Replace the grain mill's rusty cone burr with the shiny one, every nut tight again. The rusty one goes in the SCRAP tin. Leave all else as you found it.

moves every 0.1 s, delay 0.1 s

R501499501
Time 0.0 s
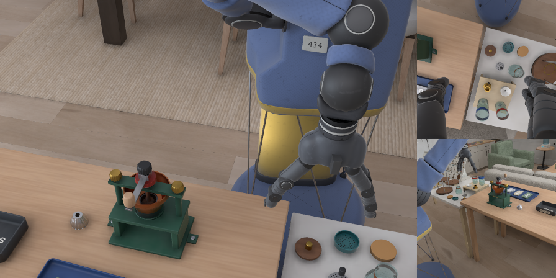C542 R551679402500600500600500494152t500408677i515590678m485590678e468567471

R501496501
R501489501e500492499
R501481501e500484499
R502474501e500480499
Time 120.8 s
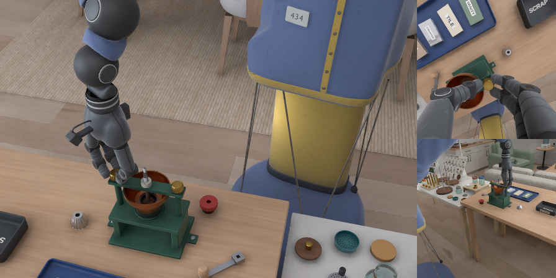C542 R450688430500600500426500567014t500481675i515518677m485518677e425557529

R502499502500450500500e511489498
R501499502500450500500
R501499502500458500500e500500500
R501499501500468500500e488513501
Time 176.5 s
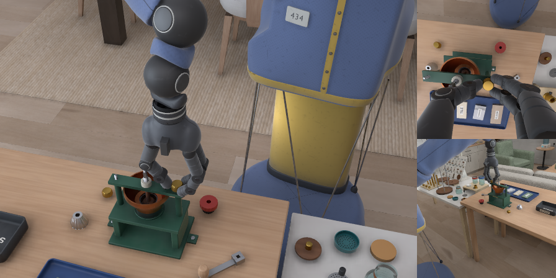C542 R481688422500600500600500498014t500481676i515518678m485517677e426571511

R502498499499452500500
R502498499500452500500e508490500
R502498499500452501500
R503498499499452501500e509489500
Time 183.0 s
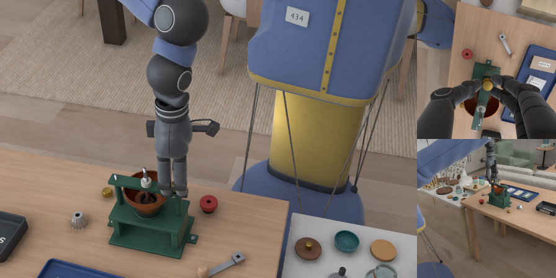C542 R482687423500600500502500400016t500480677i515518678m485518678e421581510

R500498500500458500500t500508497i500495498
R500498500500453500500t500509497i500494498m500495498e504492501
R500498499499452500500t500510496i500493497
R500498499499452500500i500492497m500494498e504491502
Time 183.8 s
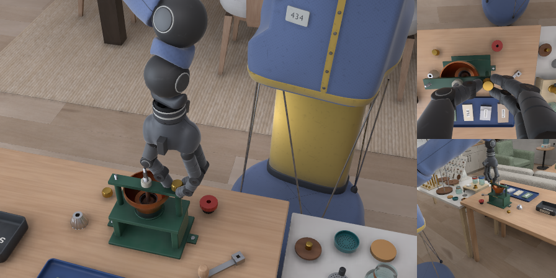C542 R481688422500600500599500484013t500482676i515517678m485517677e424573511

R502498499500452500500
R502498499500452500500e508490499
R502498499499452500500
R502497499499451500500
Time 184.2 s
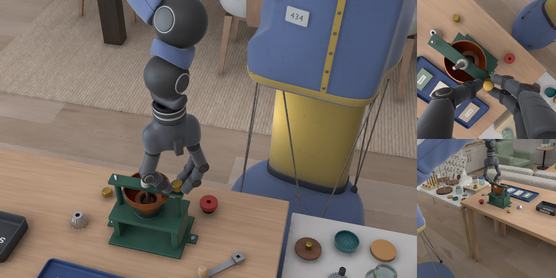C542 R482687422500600500589500545013t500482676i515518678m485517677e427569511

R502497499500450500500e509489500
R503498499500450500500
R503498500499450500500e510488500
R503498500499450500500
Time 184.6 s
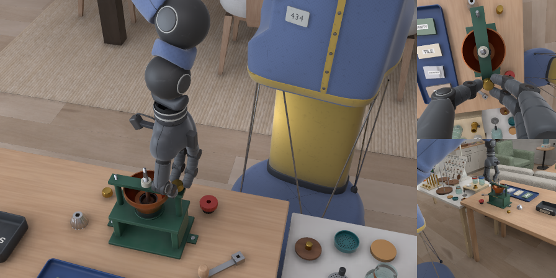C542 R482688421500600500535499594013t500482676i515518678m485517677e431564511

R503497501499450500500
R503498501500450500500e510488501
R503498501500449500500
R503497501499450500500
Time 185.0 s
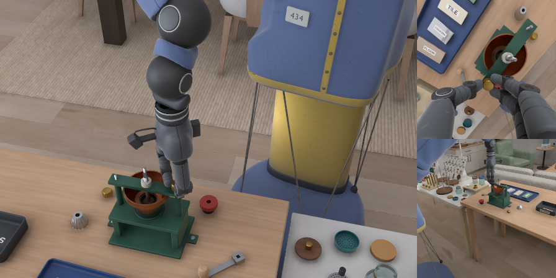C542 R483687421500600500452500588013t500482676i515518678m485517678e437557512

R502497502499450500500e510488502
R502497502500450500500
R502497502500450500500
R501497502500450500500e512488502
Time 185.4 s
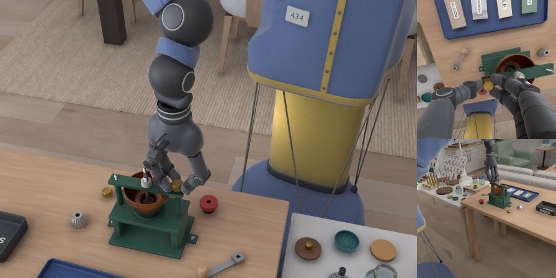C542 R483687422500600500405500532013t500482676i515518678m485517677e442551513

R501498502500450500500
R501498502500451500500
R501498502500458500500e502498501
R501498502500467500500e489509500
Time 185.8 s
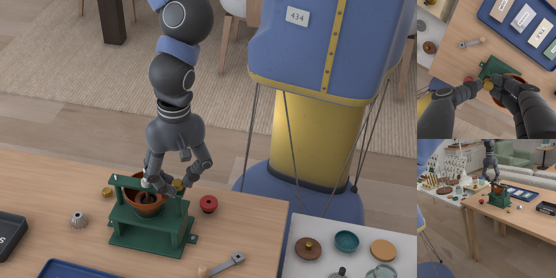C542 R483687422500600500407500462013t500482676i515518678m485517677e446547514

R500498501500481500500e484514499
R500498500500493500500e486513499
R502498500t500509497i500492498m500494498
Rt500506497i500494498m500496498
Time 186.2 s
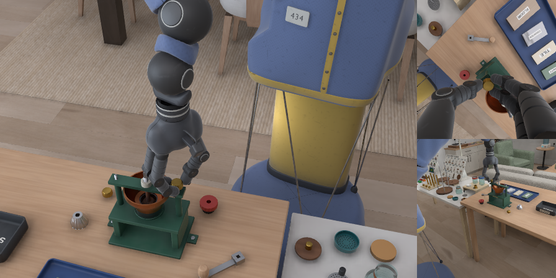C542 R483687423500600500416500446013t500482676i515518678m485517677e442551514

hold
hold
Rt500507498m500496499
hold
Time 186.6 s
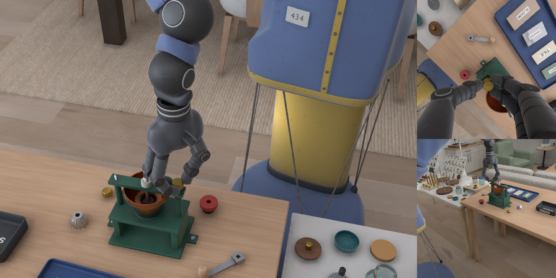C542 R483686422500600500416500447013t500482676i515518678m485517677e442551514

hold
R502489501e493504502
R501478501e488506506
R496471503500502500500e489501511
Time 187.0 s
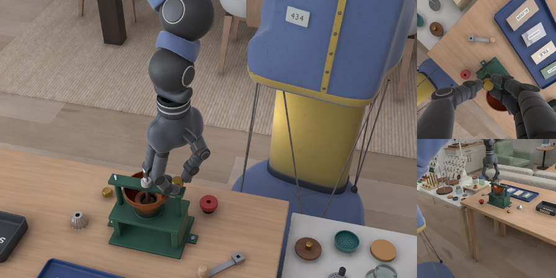C542 R483682423500600500415500447013t500482676i515518678m485518678e439552516

R491471506500505500500t500507497i500493498m500495498e494495515
R482476511500509500500t500508497m500494498
R473484515500513500500t500510496i500491497
R463492520500516500500m500493498e468516525
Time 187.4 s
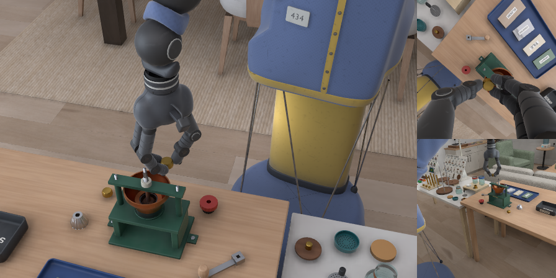C542 R477673426500600499411500455013t500482676i515518678m485517677e437550522

R456499524501518500500e462523527
R453507525501519500500
R455514525500519501500
R459521524500519501500
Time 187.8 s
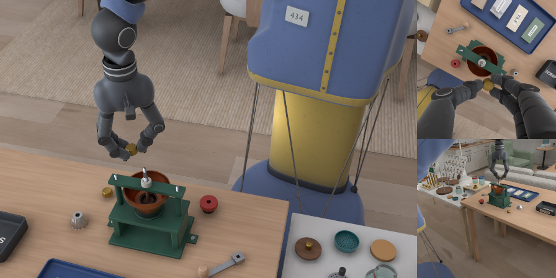C542 R455676437501600499401501485013t500482676i515518678m485517678e419559538

R461526522501519501500t500508497i500492497m500494498
R461529521501519501500t500507497m500495498
R462531520500519501500t500508497e469539520
R463532520500519501500t500509497i500491497m500494498
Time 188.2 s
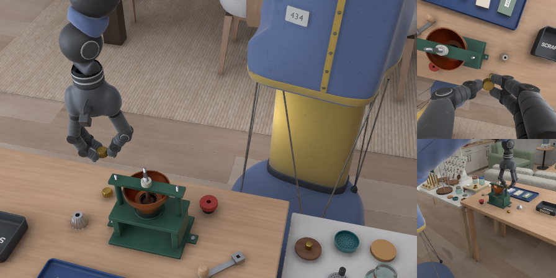C542 R439687445500600500400500510013t500482676i515518678m485517677e411567545

R464535520500520500500
R468536518500519501500
R469538518500519501500t500510496m500493497
R471538516500518501500e480539516
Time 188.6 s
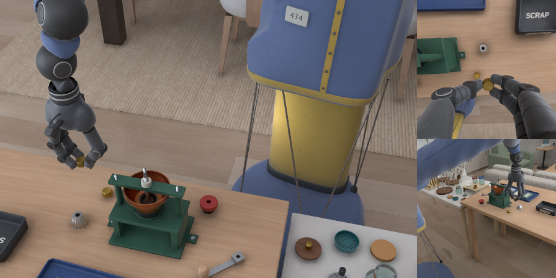C542 R424703453500600500408500538013t500482676i515517678m485517677e400582554

R473537515500517501500e481540515
R480535512500513501500t500509497i500492497m500495498e487531509
R490531507500507500500m500494498e492521502
R497524503t500510496i500491497e494518499
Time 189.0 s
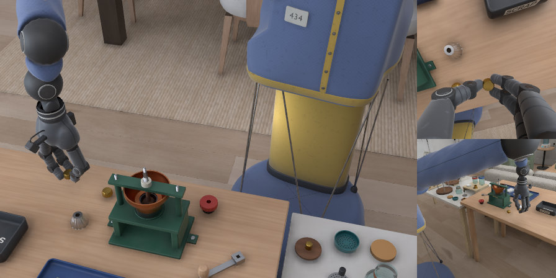C542 R413721459501600500419500558013t500482676i515517678m485517677e392598559

R500516501e495517499
R502511500499500501500e495517501
R502508500e496515500
R501504501e497510500
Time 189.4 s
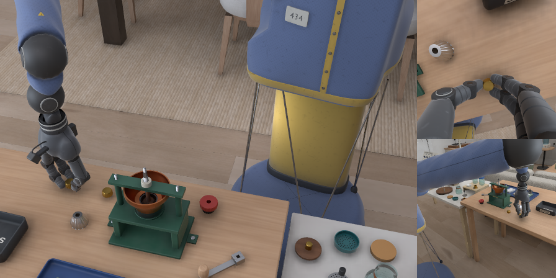C542 R412727459500600500419500558012t500482676i515517678m485517677e391603559

hold
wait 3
R501499500
R501500500
R501498500
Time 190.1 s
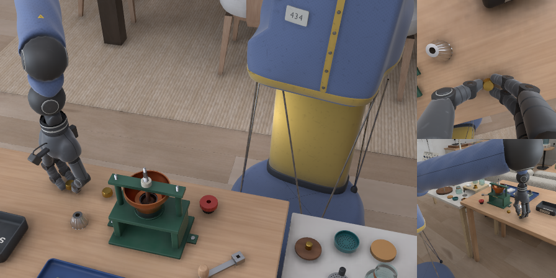C542 R412728459500600500419500558012t500482676i515517678m485517677e390605559

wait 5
Rt500508497i500492497
Rt500504499i500496499m500497499
Rt500499500i500501500m500501500
Rt500498500i500502500m500502500
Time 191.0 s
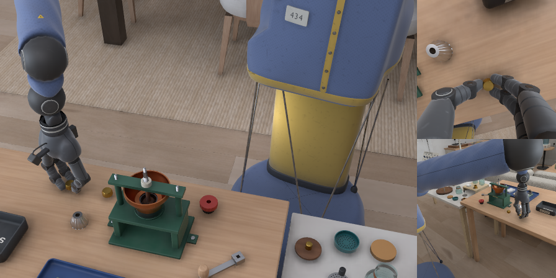C542 R412728459500600500419500558013t500482676i515518678m485517677e390605559

Rt500497500i500503500m500503500
Rt500497500i500504500m500504500
hold
Ri500503500
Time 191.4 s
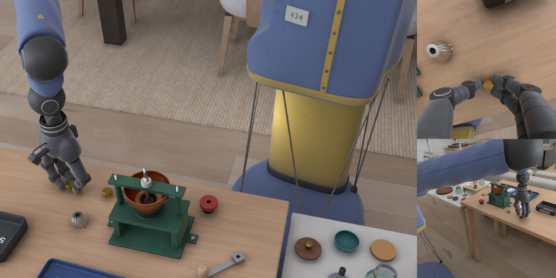C542 R412728459500600500419500558020t500478676i515521678m485521677e390605559

R502497501t500496500i500504500m500503500
R502488501t500493500i500506500m500506500
R502478500
R505469498500503500500
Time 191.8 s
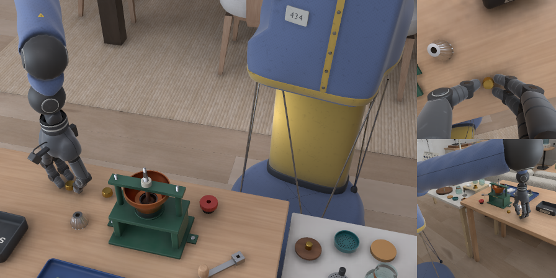C542 R412726459500600500419500558027t500475676i515525678m485524677e390605560

R509463495500506500500t500498500m500502501
R516460490501513500500e507482491
R524457485501519500500e509479486
R529456483501522500500e511477483
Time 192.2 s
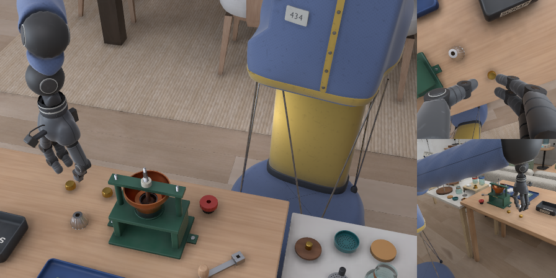C542 R417709456500600500428500570035t500470677i515528678m485528678e393596557

R530456483500522500500e517467482
R531457482500522500500e518467481
R533458481501523500500e521466478
R535463480501523500500e523466476
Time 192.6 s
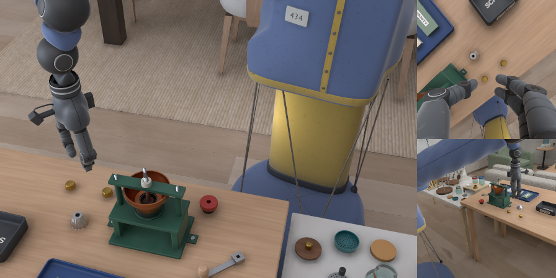C542 R428693449500600499451501587036t500470677i515528678m485528678e399585552

R537465478500523500500e522472476
R539468477500523499500e524473475
R540471476500523499500e528472473
R543477474500523500500e526480470
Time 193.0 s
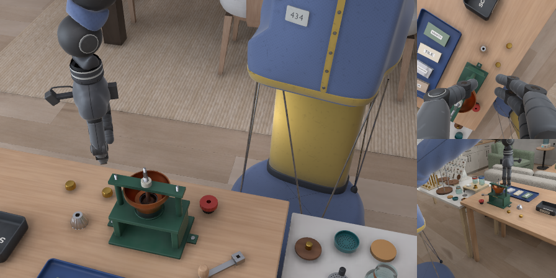C542 R444678440500600500484500599036t500470677i515528678m485528678e410571541

R543485475500522500500e520492468
R537496478500519500500e514500471
R528505484500515499500e508506476
R517518491500509499500e500513483
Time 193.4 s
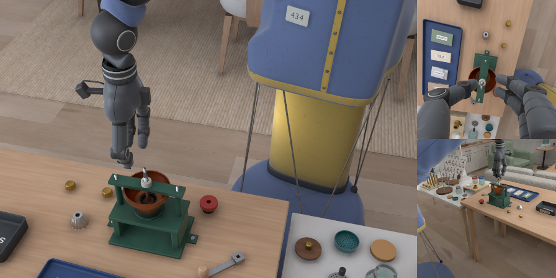C542 R463673428499600500519500598036t500470677i515528678m485528678e421565526

R509528496e495517487
R504534499499500500500e492520490
R502534500e492520491
R502528501
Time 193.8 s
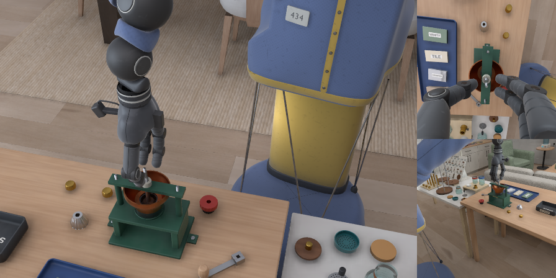C542 R466685426500600500524500597036t500470677i515528678m485528678e419572520

R501519501t500504500i500496500m500495500
R501509501t500510500i500495500m500494500
Rt500505500i500495500
Rt500505500i500495500m500494500
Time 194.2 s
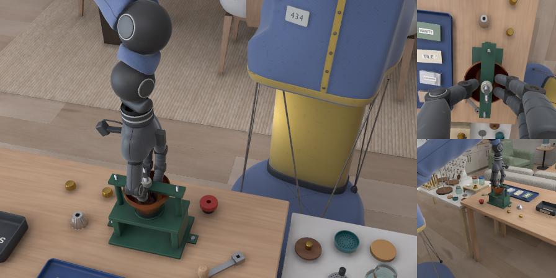C542 R466693426500600500524500597026t500476677i515525678m485524678e418575519

Rt500500499i500495500m500499500
Rt500501500i500499500m500498500
Rt500508497i500495498m500494497
Rt500516494i500491496m500488495
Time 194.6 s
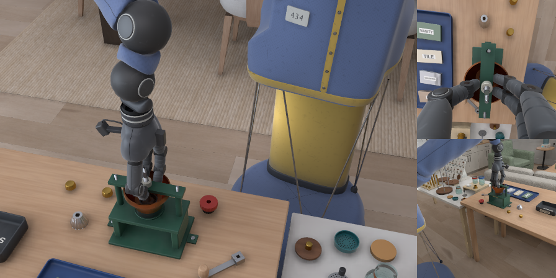C542 R466693426500600500524500597022t500477676i515522678m485522678e418575519

Rt500521492i500486495m500485494
Rt500519492
hold
hold
R502490500t500518493
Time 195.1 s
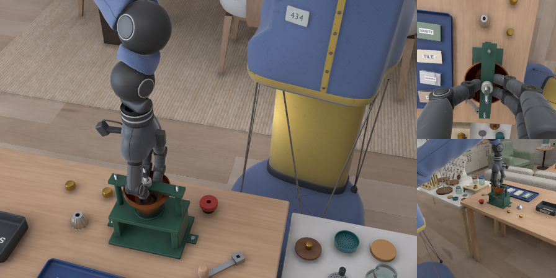C542 R466693426500600500524500597020t500479676i515521678m485521678e418575519

R502481500
R501477501
R501476501
R501474501e505488505
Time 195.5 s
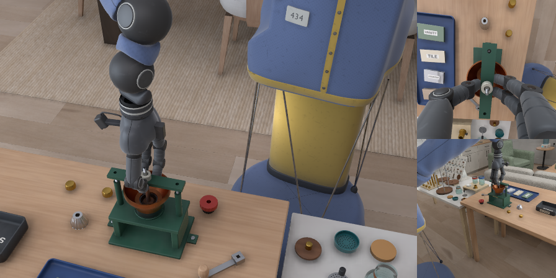C542 R466687426500600500524500597020t500479676i515522678m485521678e418572521

R501471500
R499471502
R495473505
R487481512
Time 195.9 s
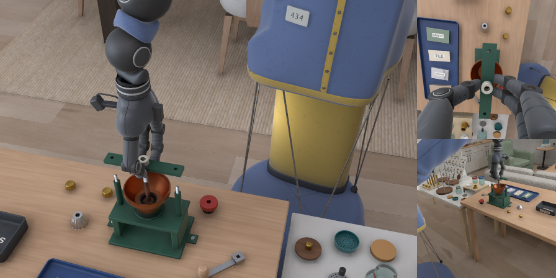C542 R465675427500600500524500597020t500479676i515521678m485521678e420566525

R478490517
R469496524e484503528
R463500528e481505534
R461505530e479511534
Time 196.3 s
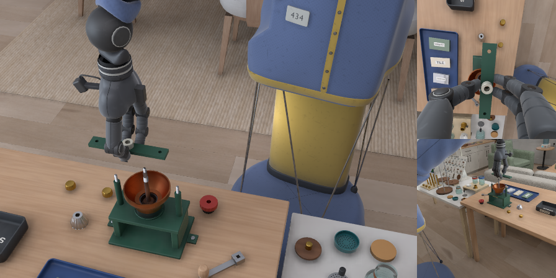C542 R456672434500600500524500597020t500479676i515522678m485521678e416566534

R462510529e479515532
R466516526e481516528
R472518523e483516523
R480519517e487516515
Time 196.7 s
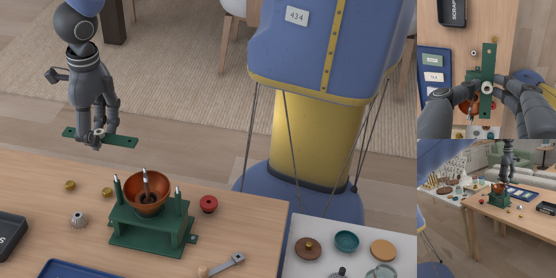C542 R437678447501600500524500597020t500479676i515522678m485521678e405573551

R486521512e489515509
R489530509e489519504
R490539509e488523503
R489545510e487526502
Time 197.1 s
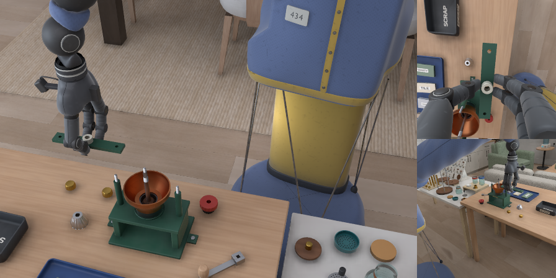C542 R431690452500600500524500597020t500479676i515521678m485521678e401580554

R489546510e487526502
R490545509e488526502
R491544509
R494537506e487533502
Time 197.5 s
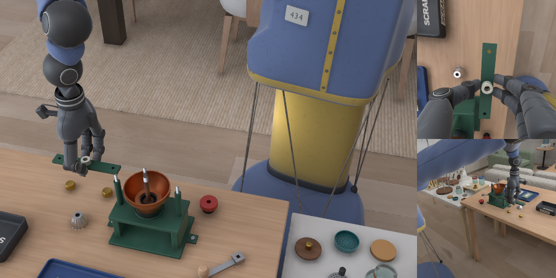C542 R425711456500600500524500597020t500479676i515522678m485521678e396591554

R498530503e488533500
R500521501e493521498
R501512500e497510498
R502507501i500486494e499506498
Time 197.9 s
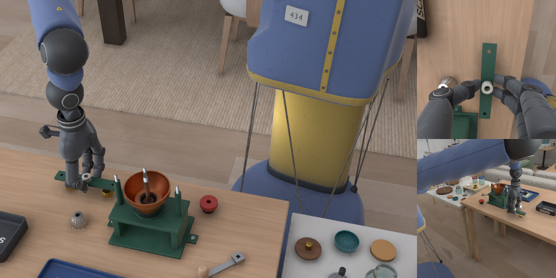C542 R424723457500600500524500597020t500479676i515522678m485521678e393599553

R502506501
hold
hold
hold
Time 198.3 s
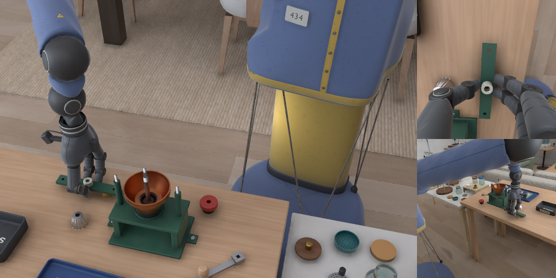C542 R424726457500600500524500597020t500479676i515521677m485521678e393601553

hold
hold
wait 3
R501498501500499500500t500517494i500487496m500486496
R501499501t500508497i500494498m500493498
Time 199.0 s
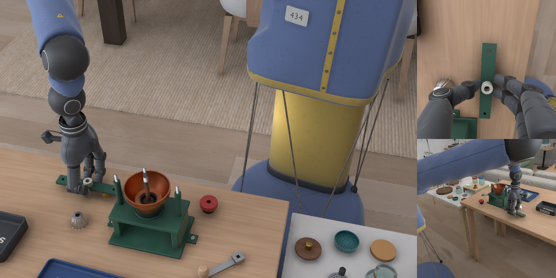C542 R424726457500600500524500597020t500479676i515521677m485521678e393601553

Rt500500499i500501500m500501500
R501499500t500498500i500502500m500502500
Rt500498500i500503500m500503500
Rt500497500i500503500m500503500
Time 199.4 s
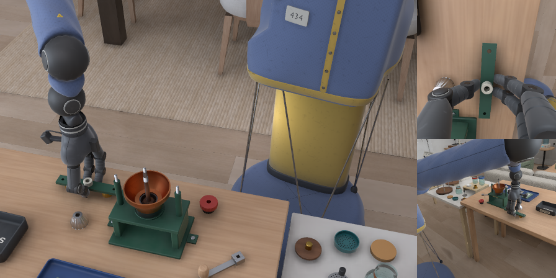C542 R424726457500600500523500597024t500476676i515523677m485523678e393601553

Rt500495500i500505500m500505500
Rt500495500i500503500m500504500
R501497501t500495500i500504500m500504500
R501489501t500488500i500511500m500511500
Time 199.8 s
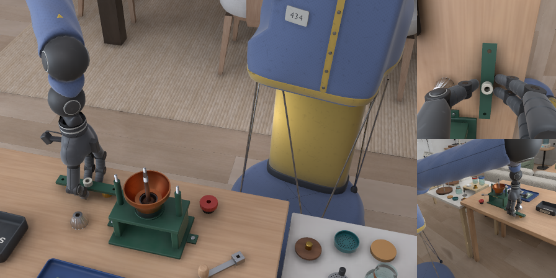C542 R424727457500600500523500597034t500471676i515527677m485528678e393601553

R502479500t500481501i500519501m500518500
R503468499t500475501i500525501m500525500
R505461498t500473500i500527500m500527500e505483504
R508456495t500478500i500522500m500523500e507480501
